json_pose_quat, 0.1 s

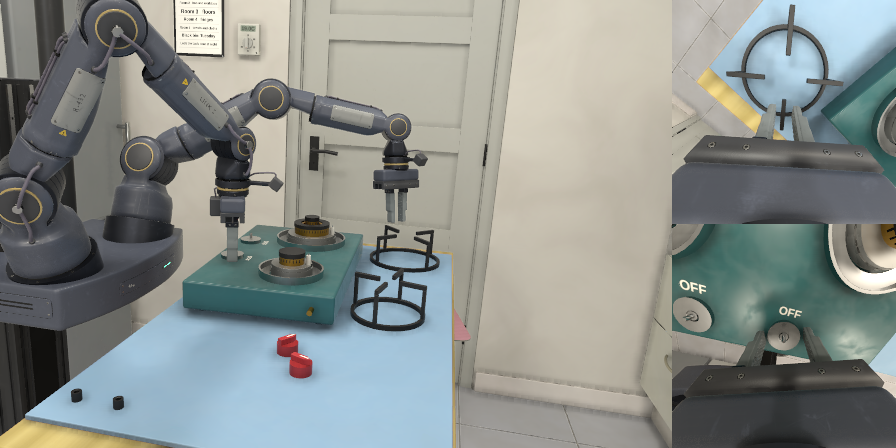R 358 6 942, -1 0 -100, 38 -93 0, 55. L 665 336 971, 9 -11 -99, -74 -67 0, 23. Base. Camera 763 -989 1274, -18 95 -24, 98 20 5
{"right": {"position": [0.358, 0.006, 0.942], "rotation": [0.001, 0.982, 0.191, -0.003], "gripper": 0.055}, "left": {"position": [0.665, 0.336, 0.971], "rotation": [0.029, 0.913, -0.402, 0.064], "gripper": 0.023}, "base": [0.000, 0.000, 0.000]}

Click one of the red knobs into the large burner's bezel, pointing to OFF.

{"right": {"position": [0.357, 0.007, 0.944], "gripper": 0.060}}
